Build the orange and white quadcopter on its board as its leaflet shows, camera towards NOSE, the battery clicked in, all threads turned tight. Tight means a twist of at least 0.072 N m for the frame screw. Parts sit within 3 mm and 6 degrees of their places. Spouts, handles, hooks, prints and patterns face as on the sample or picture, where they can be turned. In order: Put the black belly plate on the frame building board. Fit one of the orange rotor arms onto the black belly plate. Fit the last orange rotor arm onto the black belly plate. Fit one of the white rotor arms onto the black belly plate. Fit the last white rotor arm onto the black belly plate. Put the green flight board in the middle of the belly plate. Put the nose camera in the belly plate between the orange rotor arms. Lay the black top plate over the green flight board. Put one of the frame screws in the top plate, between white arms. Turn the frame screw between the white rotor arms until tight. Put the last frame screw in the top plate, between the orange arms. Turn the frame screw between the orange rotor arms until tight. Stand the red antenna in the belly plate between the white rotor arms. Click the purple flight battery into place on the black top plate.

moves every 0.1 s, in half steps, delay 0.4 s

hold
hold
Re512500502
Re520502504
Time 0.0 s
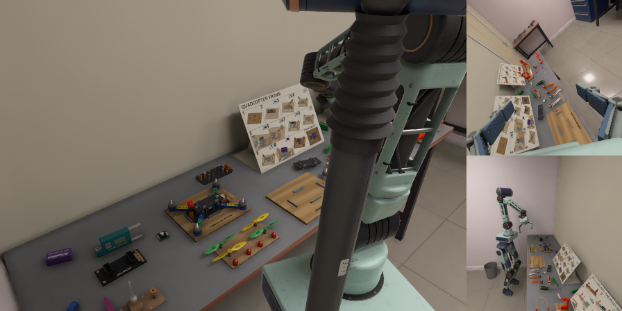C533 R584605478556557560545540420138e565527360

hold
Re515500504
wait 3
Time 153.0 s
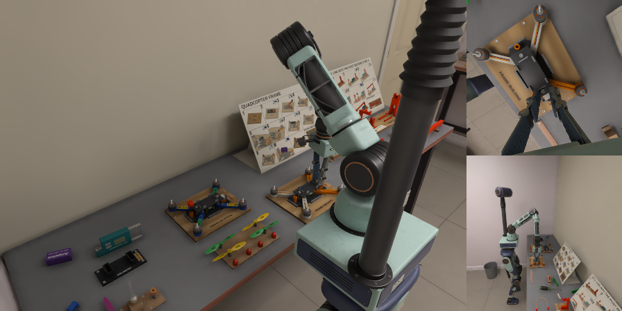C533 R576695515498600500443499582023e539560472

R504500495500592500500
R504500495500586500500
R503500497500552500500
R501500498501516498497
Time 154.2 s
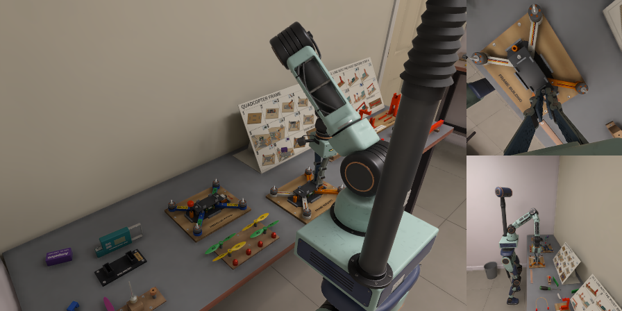C533 R577696515499600500465500594008e537561472

R498500506500426500500
R496500505500406500500
R496500505500410500494
R499500502500484500500e502500501
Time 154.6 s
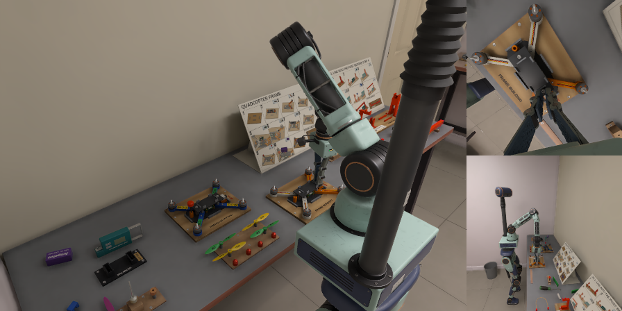C533 R577696515499600500455499589008e537561472

R503500497500566500500
R504500493500604500500
R504500493500594500504
R501500498500518500500e490506499
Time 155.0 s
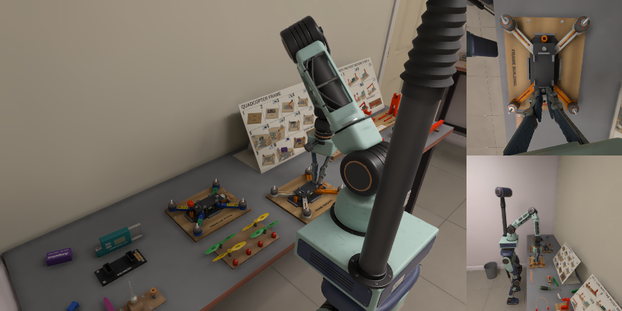C533 R576696516499600500419499559008e542558472

R496500505500434500500
R496500507500396500500
R495500506500404500494
R499500502500484500500
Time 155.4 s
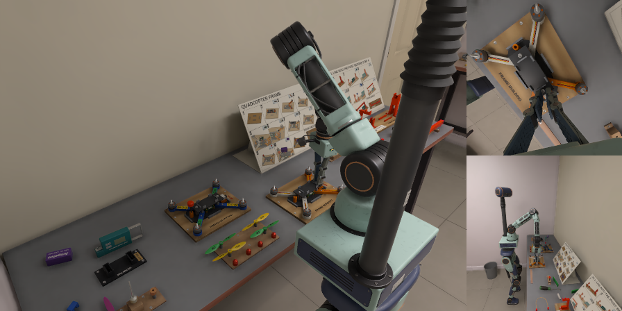C533 R577696515499600500458499591012e537561472

R504500495500568500500e473516498
R505500494500604500500
R502500494500594500505
R501500498500516500500
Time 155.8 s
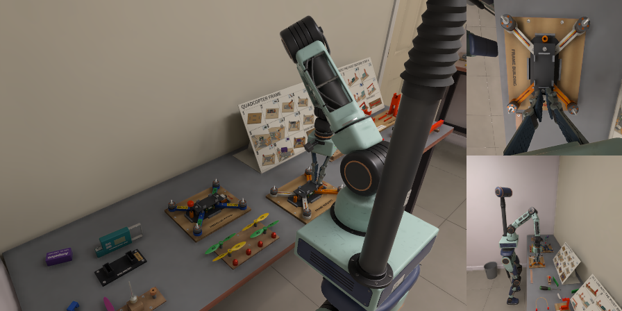C533 R576696516499600500419499559008e542558472

R499500504500434500500e517490501
R496500507500398500500
R495500506500404500494
R500500500500482500500
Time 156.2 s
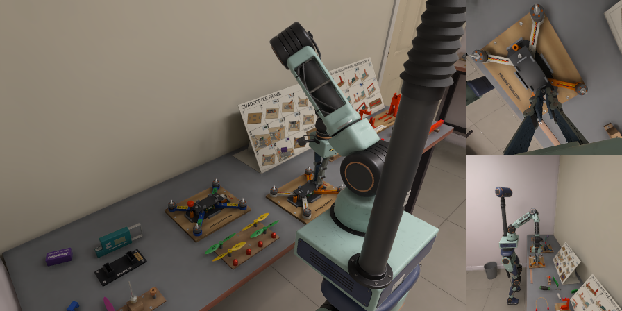C533 R576696515499600500458499591013e537561472

R505500497500566500500
R505500494500604500500e460524498
R502500494500594500505e463522497
R501500498498516499500
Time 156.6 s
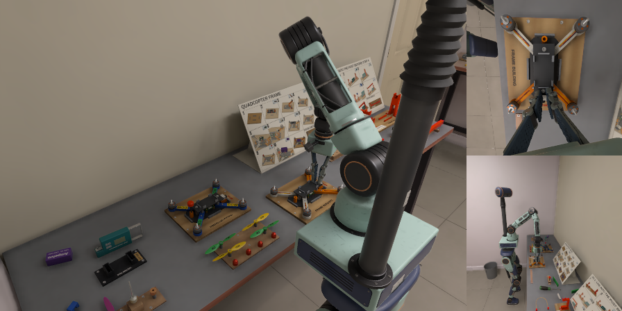C533 R576696516498600500419499558008e542558472

R499500504498434499500
R496500507500396500500
R493500505500406500494
R499500502500482500500e501498498
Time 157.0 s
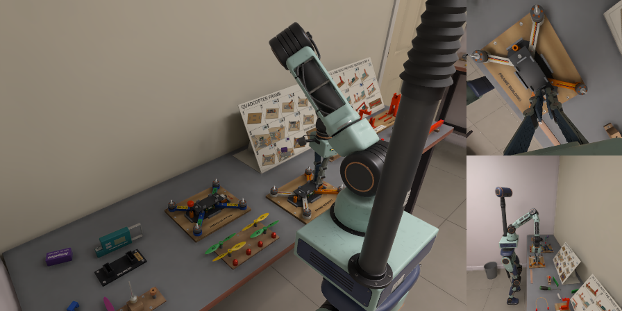C533 R577696515499600500458500591013e537561472

R503500497500566500500
R504500493500604500500
R504500493500594500505
R501500498500516500500e490506499
